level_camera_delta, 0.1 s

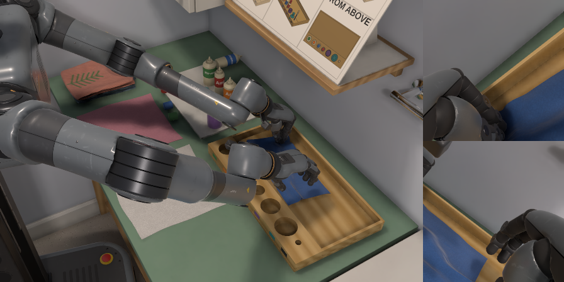R 193 896 800, 23 96 12, 86 -26 45, 44, tips 17 16 124, 26 77 125, 6 77 124, -15 77 121. L 191 961 1019, 2 100 2, -89 2 -46, 0, tips 15 -42 124, 24 -50 125, 6 -49 124, -13 -47 121. Camera 991, -1 69 72, 100 1 0

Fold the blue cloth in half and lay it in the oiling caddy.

R500500500500500500501t500500500i500501500m500501500r500500500 L500496501500500500500t506467484i498520490m500509495r500500500
